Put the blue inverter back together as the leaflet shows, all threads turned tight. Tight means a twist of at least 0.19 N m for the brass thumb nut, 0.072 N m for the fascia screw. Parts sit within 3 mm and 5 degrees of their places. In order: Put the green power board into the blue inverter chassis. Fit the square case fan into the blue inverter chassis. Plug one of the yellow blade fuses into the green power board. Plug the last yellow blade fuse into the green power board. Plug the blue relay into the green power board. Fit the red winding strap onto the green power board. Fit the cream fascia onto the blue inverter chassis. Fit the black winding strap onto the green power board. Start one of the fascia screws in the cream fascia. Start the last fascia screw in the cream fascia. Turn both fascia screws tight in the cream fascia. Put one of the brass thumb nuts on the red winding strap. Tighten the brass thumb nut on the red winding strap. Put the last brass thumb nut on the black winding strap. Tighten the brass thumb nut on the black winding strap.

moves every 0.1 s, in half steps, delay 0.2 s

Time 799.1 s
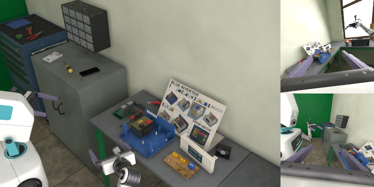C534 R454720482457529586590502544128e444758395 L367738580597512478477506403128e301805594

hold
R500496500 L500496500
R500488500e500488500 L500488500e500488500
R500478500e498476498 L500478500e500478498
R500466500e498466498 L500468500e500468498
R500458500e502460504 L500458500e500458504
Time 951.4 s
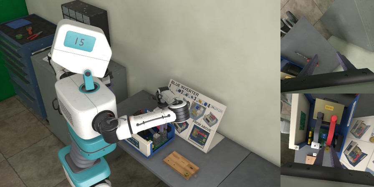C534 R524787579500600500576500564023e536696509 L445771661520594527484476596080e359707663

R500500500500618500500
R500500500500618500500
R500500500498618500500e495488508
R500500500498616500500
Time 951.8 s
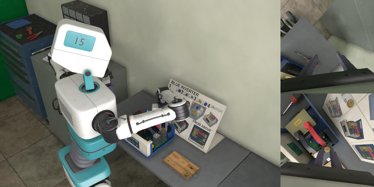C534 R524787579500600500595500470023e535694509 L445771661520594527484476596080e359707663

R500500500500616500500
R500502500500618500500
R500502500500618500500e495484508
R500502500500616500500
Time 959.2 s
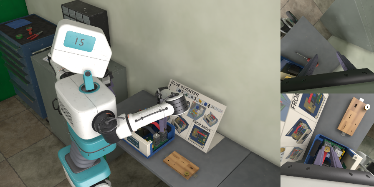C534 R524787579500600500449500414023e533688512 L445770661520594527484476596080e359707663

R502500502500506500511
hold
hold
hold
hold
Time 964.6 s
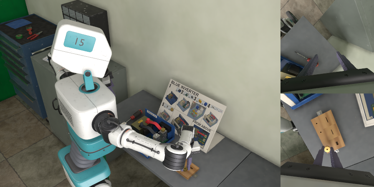C534 R548801517500600500598500522025e526705451 L445770661520594527484476596080e359707663

R459474563500432502500
R459474563500432500500
R457472565500432500500
R459470565500432500500e520480560
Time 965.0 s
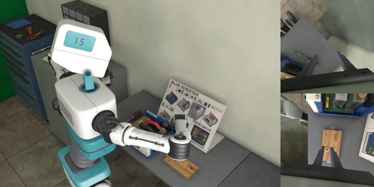C534 R539795531500600500574500568025e531701461 L445771661520594527484476596080e359707663

R459472563500432502500e517480563
R459472565500432502500e515482565
R459474565502432500500e511486565
R459474563502432500500e507486563
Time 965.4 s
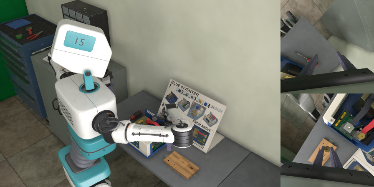C534 R529788545500600499529501596025e535698475 L445770661520594527484476596080e359707663

R461472561500432502500e503482566
R464472559500436502500e501486564
R466478554500442500500
R473492542502452500500
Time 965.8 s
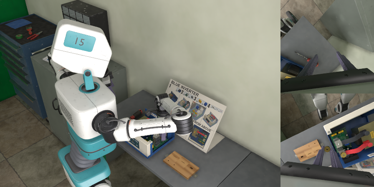C534 R520782559500600500477500597025e537694490 L445771661520594527484476596080e359707663

R480504531502462500500
R491512517500478500500
R498514506500490500500
R500510500
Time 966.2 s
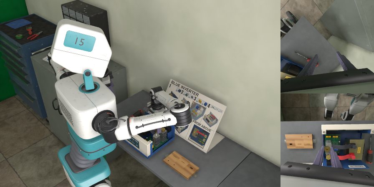C534 R514780569500600500442500582025e537693500 L445771661520594527484476596080e359707663

hold
hold
hold
R500506500
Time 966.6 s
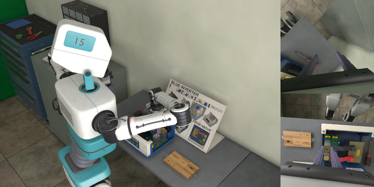C534 R514782570500600500439500579025e537695501 L445771661520594527484476596080e359707663

R498512498
R498512498
R498510500
R500510500
R500508500
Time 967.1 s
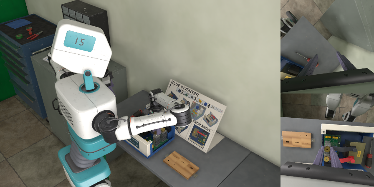C534 R514784569500600500439500579025e537696501 L445771661520594527484476596080e359707663

R500508500
R500508500
hold
hold
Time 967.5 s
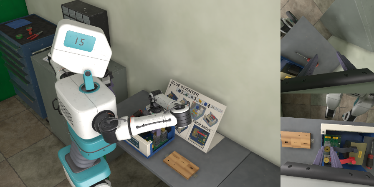C534 R513786569500600500439500579025e537697502 L445771661520594527484476596080e359707663

R502502500500548500500
R502502500500596500500e498492504
R502502500500612500500
R502502500500614500500
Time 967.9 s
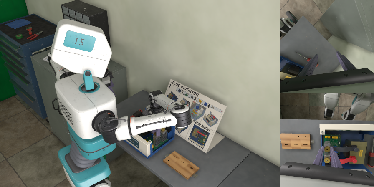C534 R513786569500600500451500587025e537697502 L445771661520594527484476596080e359707663

R502502500500614500500
R502502500500614498500
R502502500500614498500e500494500
R502502500500614500500
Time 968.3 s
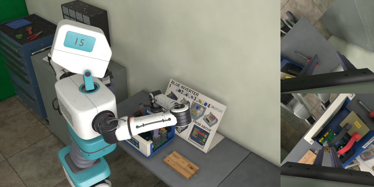C534 R513786569500600500533500594025e537696502 L445770661521594527484476596080e359707663

R502502500500614500500
R502502500500614498500e498490504
R502502500500614498500
R502502500500614500500
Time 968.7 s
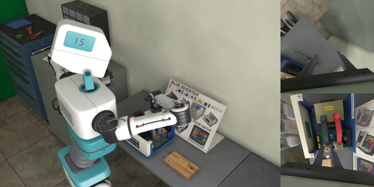C534 R513786569500600500594500535025e537696502 L445771661520594527484476596080e359707663

R502502500500612498500
R502502500500612498500e498490506
R502502500500614500500
R500502500500614498500
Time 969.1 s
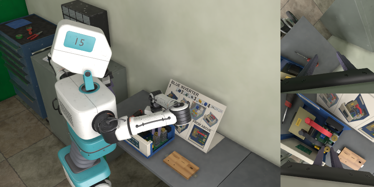C534 R513786569500600500587500451025e536694503 L445770661520594527484476596080e359707663

R500502500500614498500
R500502500500612500500
R500502500500612500500e498490504
R500502500500614500500
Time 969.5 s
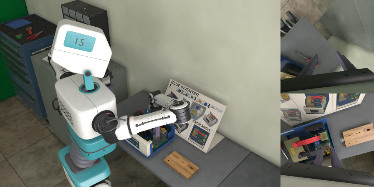C534 R513786569500600500519500402025e536693503 L445771661520594527484476596080e359707663

R500502500500614500500
R500502500500606500510
R500502500500566500506
R500502500500524500500
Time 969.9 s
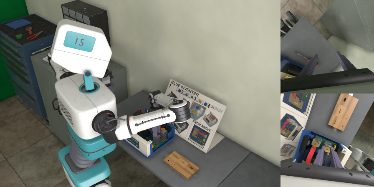C534 R513786569500600500437500422025e536692503 L445771661520594527484476596080e359707663

hold
R500500500
hold
hold
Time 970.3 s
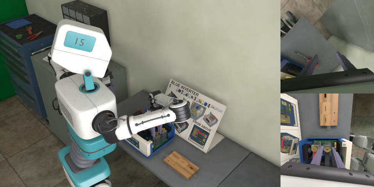C534 R513787570500600500417500444031e536692504 L445771661520594527484476596080e359707663

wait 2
R500500500500450500500e500496498
R500500500500400500500
R500500500500384500500
R500500500500384500500
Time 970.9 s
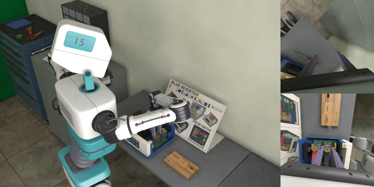C534 R513786569500600500435500424031e536691504 L445770661520594527484476596080e359707663

R500500500500384500500e500502500
R500500500500382500500
R500500500500382500500
R502500500500382500500
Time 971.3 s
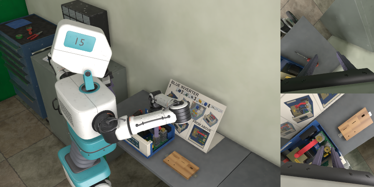C534 R513787569500600500507500400031e536693503 L445771661520594527484476596080e359707663

R502500500500382500500e500502502
R500500500500384500500
R498500500500384500500
R498502500500382500500
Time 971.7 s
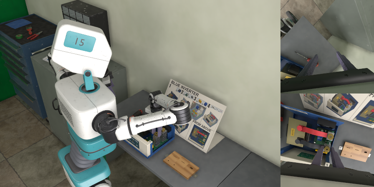C534 R514787569500600500583500444031e536694503 L445770661520594527484476596080e359707663

R500500502500382500500
R502500500500384500500e500500498
R502502500500384500500
R500500500500382500500
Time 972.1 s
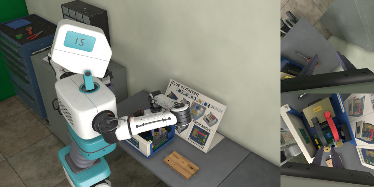C534 R513787570500600500596500530031e537696502 L445771661520594527484476596080e359707663

R500500500498382500500
R500500500498384500500e500500502
R500500500500384500500
R500500500500382500500
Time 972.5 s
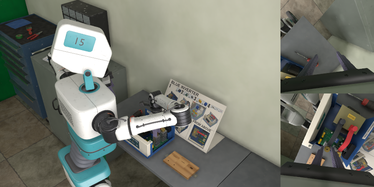C534 R514787569500600500537500593031e537696502 L445771661520594527484476596080e359707663

R500500500500382500500
R500500500500384500500e500500500
R500502500498384500500
R500502500498390500469
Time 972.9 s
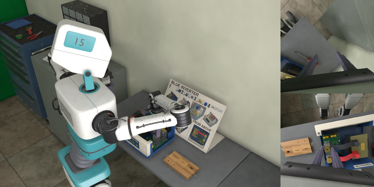C534 R514787570500600500450500587031e537697502 L445770661520594527484476596080e359707663

R500500500500432500500
R500500500500478500500
hold
R500500500500508500500
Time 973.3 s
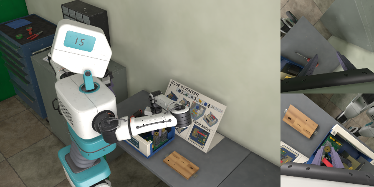C534 R514787570500600500405500531027e537698502 L445771661520594527484476596080e359707663

R500500500500550500500e500494498
R500500500500594500500
R500500500500614500500
R500500500500618500500e500494498
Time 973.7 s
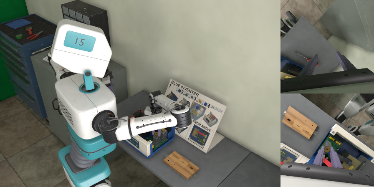C534 R514787570500600500415500553024e537697502 L445771661520594527484476596080e359707663

R500500500500616500500
R498500500500616500500
R498500500500618500500e500496498
R500500500500618500500
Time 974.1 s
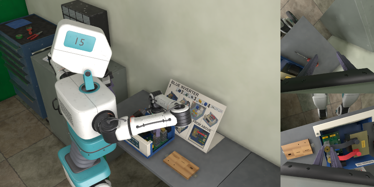C534 R514787569500600500477500597024e537697502 L445771661520594527484476596080e359707663

R500500500500616500500
R500500500500616500500e498490504
R500500502500618498500
R500500502500618498500
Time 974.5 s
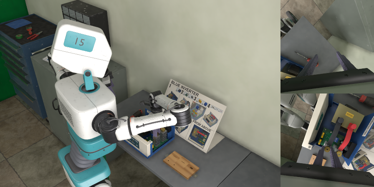C534 R514787569500600500562500578024e537697502 L445771661520594527484476596080e359707663

R500500502502618500500
R500500502502618500500
R500500500500616498500e498490504
R502500500500616498500
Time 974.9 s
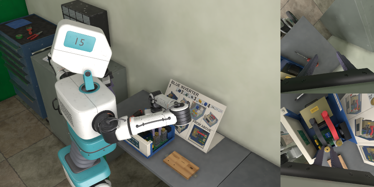C534 R513787569500600500599500489024e537695502 L445770661520594527484476596080e359707663

R502500500500618498500
R502500500500618498500
R500500500500616500500e498492506
R500500500500616500500
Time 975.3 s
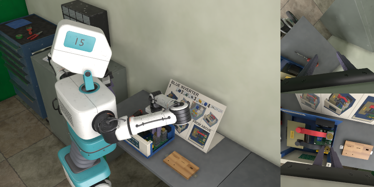C534 R513787569500600500553500415024e536694503 L445771661520594527484476596080e359707663

R500500500500618500500
R500500500500618500500
R500500498500618500500e498492504
R500500498500608500510
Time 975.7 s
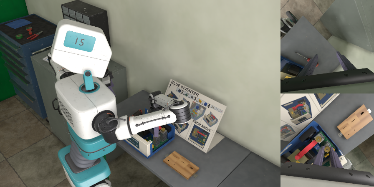C534 R513787570500600500478500402024e536693503 L445771661520594527484476596080e359707663

R500500498500568500507
R500500498500526500500
hold
hold
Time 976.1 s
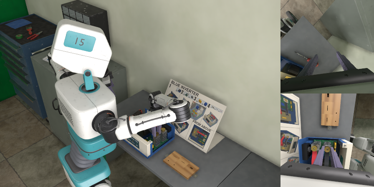C534 R513787570500600500418500442024e536692503 L445771661520594527484476596080e359707663

hold
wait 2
R500500500500454500500
R500500500500408500500
R500500500500392500500e500502502
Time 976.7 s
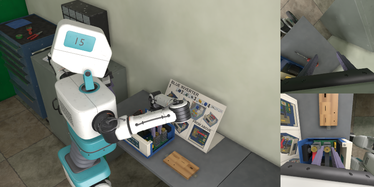C534 R513787569500600500420500440031e536692503 L445771661520594527484476596080e359707663

R500500502500392500500
R500500502500392500500
R500500500500392500500
R500500500500392500500
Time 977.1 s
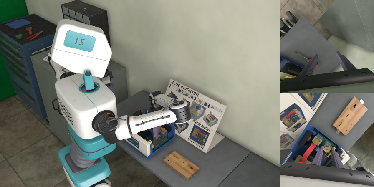C534 R513787569500600500478500402031e536693503 L445770661520594527484476596080e359707663

R500500500500392500500e500502500
R500500500500392500500
R500500500500392500500
R500500500500392500500
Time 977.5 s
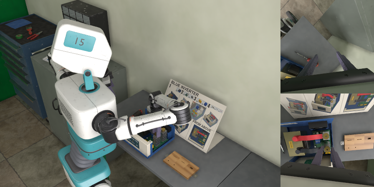C534 R514787569500600500557500418031e536694503 L445771661520594527484476596080e359707663

R500498500500392500500e500498498
R500500500500392500500
R500500500500392500500
R500500500500392500500
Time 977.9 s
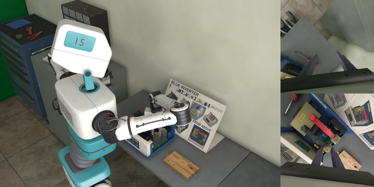C534 R514787569500600500599500487031e537695503 L445771661520594527484476596080e359707663

R500500500500392500500e500500500
R500500500500392500500
R500500500500390500500
R500500500498392500500
